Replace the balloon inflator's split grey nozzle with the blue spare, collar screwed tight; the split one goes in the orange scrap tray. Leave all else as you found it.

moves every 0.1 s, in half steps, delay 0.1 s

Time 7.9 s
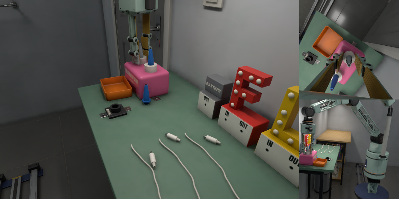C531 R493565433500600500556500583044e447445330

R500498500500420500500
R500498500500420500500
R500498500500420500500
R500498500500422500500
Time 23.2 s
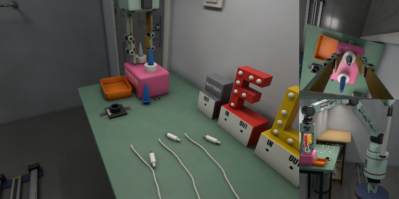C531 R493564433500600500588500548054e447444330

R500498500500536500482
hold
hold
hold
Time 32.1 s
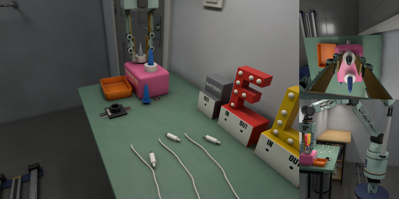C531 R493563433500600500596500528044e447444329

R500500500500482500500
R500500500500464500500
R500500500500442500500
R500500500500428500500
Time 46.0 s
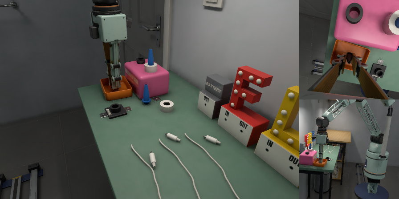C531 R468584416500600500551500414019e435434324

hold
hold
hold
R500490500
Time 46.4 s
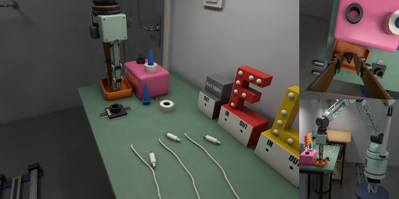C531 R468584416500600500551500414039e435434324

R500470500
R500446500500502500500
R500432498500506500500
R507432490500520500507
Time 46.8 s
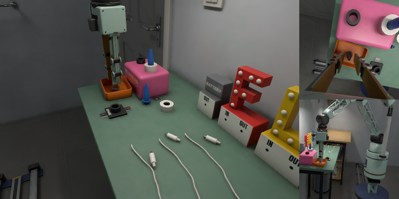C531 R468577416500600500550500414039e434431322

R520438475500542500500
R533450458498560502500
R542462445498576502500
R548474441498584500500
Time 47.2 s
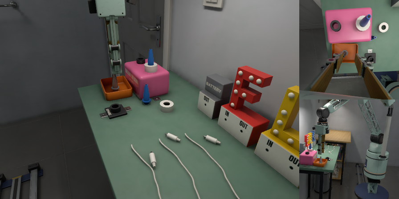C531 R472564410500600500519500402046e434425314

R552482445498586500500
R554490450498586500500
R555494452498586500500
R557498454498582500500
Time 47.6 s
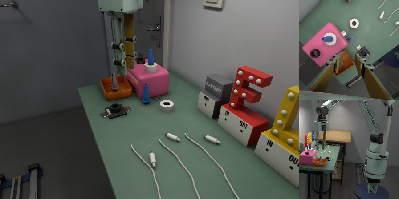C531 R483561398500600501456501410046e439420305

R561500456498578500500
R556510470498570500500
R545520491498558498500
R532534508498542498500
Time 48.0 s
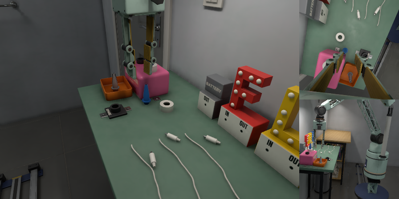C531 R495562390499600501415500447046e445419300

R519536513498530498500
R509526511498520498500
R502514506
hold
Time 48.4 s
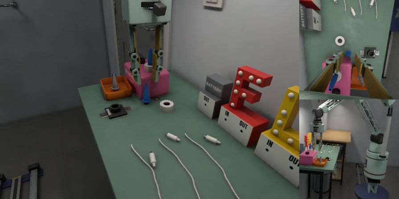C531 R499568393499600499406499466046e449423305

hold
hold
hold
R500514498502500500493
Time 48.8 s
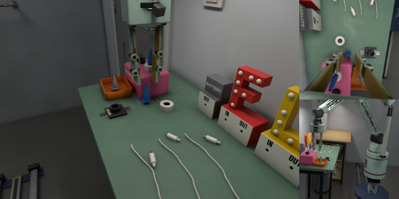C531 R499568393500600500406500465046e449423305

R500530498
R502542498500500500500
R500546500
R500548500
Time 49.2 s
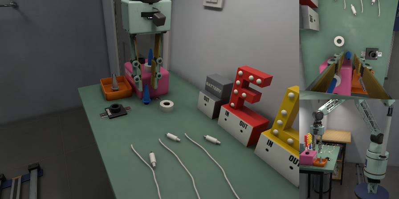C531 R499575392500600500406500465039e450425307

R500548500
R500540500
R500528500
R500514500
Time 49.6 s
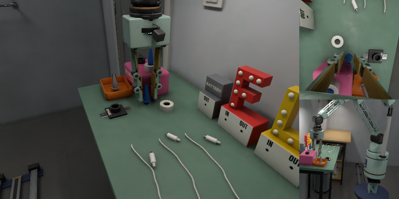C531 R499584392500600500406500465039e452429310

R500504500
R500500500
R500500500500500500473
hold
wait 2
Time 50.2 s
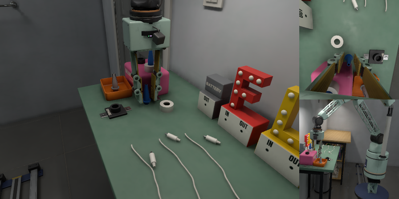C531 R499585392500600500406500465038e452429311

hold
hold
hold
R500500500500500500491
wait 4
R502482496
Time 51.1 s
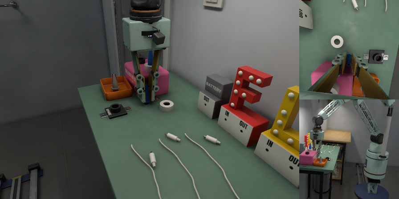C531 R499585392500600500406500465019e452429311

R503460490
R505438486
R505426486500498500500
R503410490
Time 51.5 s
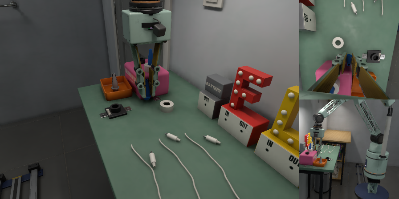C531 R500578391500600500406500465019e451426307

R498400500498496500500
R491406517498496502500
R479424537498494502500
R464452560498494500500
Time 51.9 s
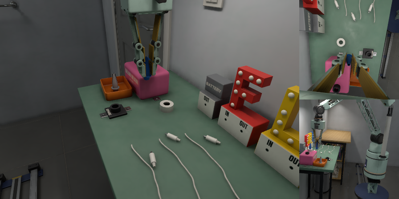C531 R499558391500600501407501463019e446419300

R454474579498494500500
R457494595500494500500
R469502606500494502500
R488504609502494500500
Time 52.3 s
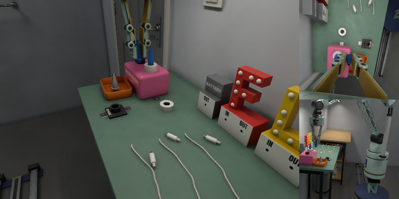C531 R491550406500600499409500459019e442423308

R509506605
R518510583504496500500
R520516562
R514526535
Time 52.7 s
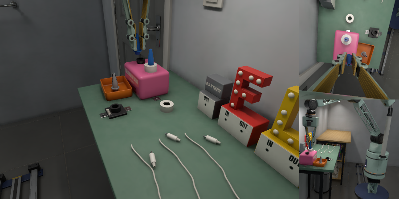C531 R491551426500600498410499456019e445437323

R507532515
R502522504
hold
R500500500
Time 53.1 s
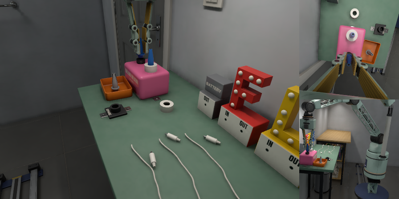C531 R493556431500600499411500455019e447442327

hold
R500502500
hold
R500502500
R500508500502500502500
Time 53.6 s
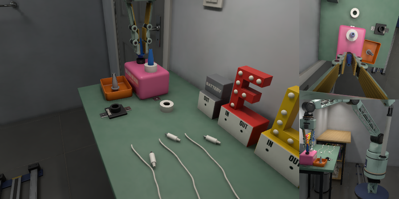C531 R493556431500600500410500455019e447441327

R500512502
R500512500
R500510500502500500500
R500512500
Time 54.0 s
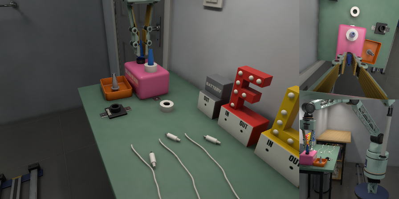C531 R493558431499600500410499455019e447442327

R500512502
R500512502
R498508500
hold
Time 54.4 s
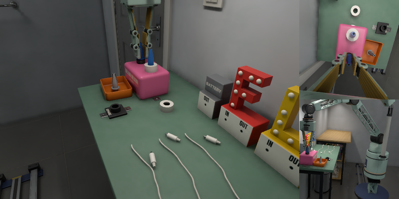C531 R493560431499600501411500455019e447442327

hold
R500500500
hold
hold
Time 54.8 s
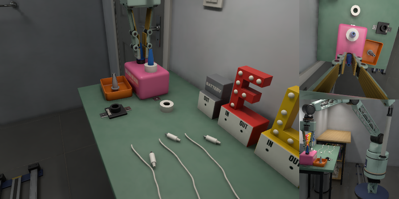C531 R493560431499600501410500455019e447442327

hold
R500500500500500500523
hold
hold
hold
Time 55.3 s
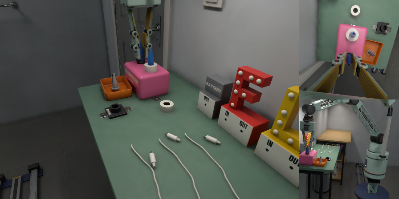C531 R493560431499600501411500455023e447442327

hold
hold
hold
R500484500
R500464502
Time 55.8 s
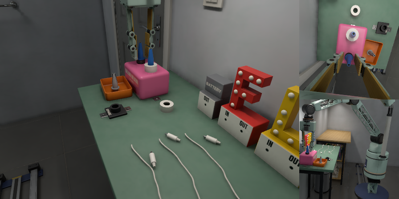C531 R493560431499600501410500455042e447442327

R498444500500498500500
R500436498500498500522
R505446488500496500500
R514468475498492500500
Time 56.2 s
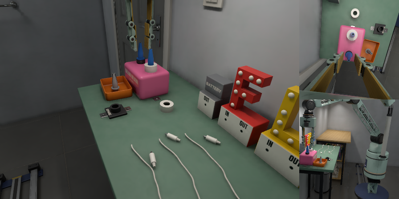C531 R493550431499600502411500455043e446439325

R523498451498486500500
R533522430500482500500
R542536415500476500500
R547540407498470500500
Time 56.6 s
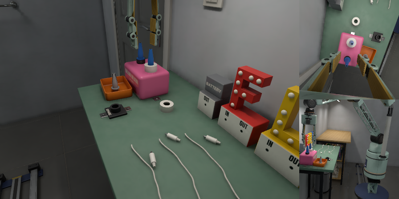C531 R498548422500600501415501447064e448433318

R545544407498466500500
R544548409498466500500
R542560413496468498500
R540568421496468498500
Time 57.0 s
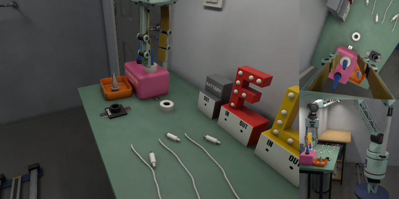C531 R507558402499600502430501428064e452427308

R533574432498472500500
R528580444498476500500
R517568463498484498500
R507550484498490498500
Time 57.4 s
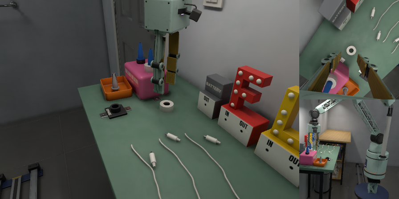C531 R514573387499600501447500415064e458427304

R502526496
hold
hold
hold
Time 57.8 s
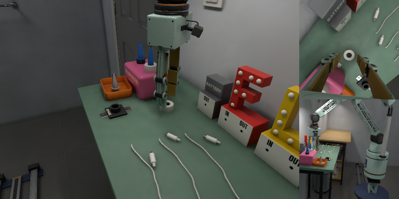C531 R515581385499600500451500413064e460429305

R500520500498500500494
R502536500
R502544500
R500534500
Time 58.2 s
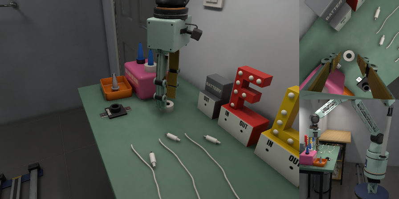C531 R516584385500600499451499413064e461431307

R500520500502500498500
hold
hold
R500500500500500500478
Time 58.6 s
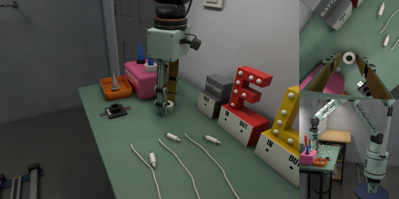C531 R516589385500600500451500413058e462432309

hold
hold
hold
hold
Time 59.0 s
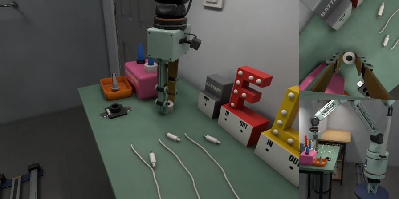C531 R516589385500600500451500413045e462432308

hold
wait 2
R498478500500498500500
R494454502500494500500
R478426504500484500500
